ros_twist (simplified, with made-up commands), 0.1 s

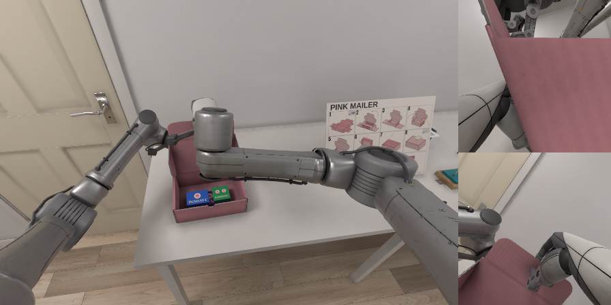R 658 166 261, 44 15 -88, 84 28 47, 0, tips 18 44 123, 19 64 124, 7 47 80, -11 43 72. L 668 150 99, -17 -58 -80, -33 79 -51, 74, tips 9 10 133, 16 -112 134, 7 -47 80, -11 -44 71. Base. Camera 140 13 644, 73 10 -67, 13 -99 0

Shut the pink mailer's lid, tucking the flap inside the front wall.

right_twist: {linear: {x: -0.041, y: -0.014, z: -0.006}, angular: {x: 0.15, y: -0.51, z: 0.00}}
right_gripper: {position: 0.000}
right_thumb: {thumb_x: 0.000, thumb_y: 0.083, thumb_z: -0.039}
right_index: {index_x: 0.009, index_y: -0.071, index_z: -0.050}
right_middle: {middle_x: 0.000, middle_y: 0.000, middle_z: 0.000}
right_ring: {ring_x: 0.000, ring_y: 0.000, ring_z: 0.000}
left_twist: {linear: {x: 0.000, y: 0.000, z: 0.000}, angular: {x: 0.00, y: 0.00, z: 0.00}}
left_gripper: {position: 0.073}
left_thumb: {thumb_x: 0.000, thumb_y: 0.000, thumb_z: 0.000}
left_index: {index_x: 0.000, index_y: 0.000, index_z: 0.000}
left_middle: {middle_x: 0.000, middle_y: 0.000, middle_z: 0.000}
left_ring: {ring_x: 0.000, ring_y: 0.000, ring_z: 0.000}
cmd_vel: {linear: {x: 0.000, y: 0.000}, angular: {z: 0.00}}
